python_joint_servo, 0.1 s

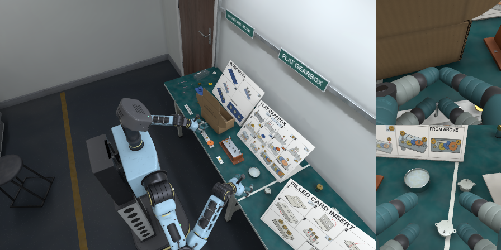R joints -9 51 8 135 39 -64 112, 498 -289 155, 79 14 -60, 17 -98 0, 39, tips 19 -28 131, 19 28 131, -19 28 131, -19 -28 131. L joints 1 45 -23 126 12 -56 127, 520 210 66, 80 -14 -58, -17 -99 0, 0, tips 19 8 131, 19 -7 131, -19 -10 131, -19 8 131. Torso joints 663. Base. Camera 52 -655 1259, 24 60 -76, 91 -42 -4
right.servo_j([-0.164, 0.883, 0.143, 2.360, 0.681, -1.123, 1.962])
right.gripper.move(0.039)
right.move_thumb(0.019, -0.028, 0.131)
right.move_index(0.019, 0.028, 0.131)
right.move_middle(-0.019, 0.028, 0.131)
right.move_ring(-0.019, -0.028, 0.131)
left.servo_j([0.026, 0.786, -0.397, 2.201, 0.215, -0.982, 2.221])
left.gripper.move(0.000)
left.move_thumb(0.019, 0.008, 0.131)
left.move_index(0.019, -0.007, 0.131)
left.move_middle(-0.019, -0.010, 0.131)
left.move_ring(-0.019, 0.008, 0.131)
torso.move(0.663)
base.move(0.000, 0.000, 0.000)

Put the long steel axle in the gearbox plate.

right.servo_j([-0.164, 0.883, 0.143, 2.359, 0.682, -1.122, 1.961])
right.gripper.move(0.040)
left.servo_j([0.147, 0.663, -0.474, 2.243, 0.143, -1.182, 2.235])
left.move_thumb(0.019, 0.007, 0.130)
left.move_index(0.019, -0.005, 0.130)
left.move_middle(-0.019, -0.007, 0.130)
left.move_ring(-0.019, 0.005, 0.130)
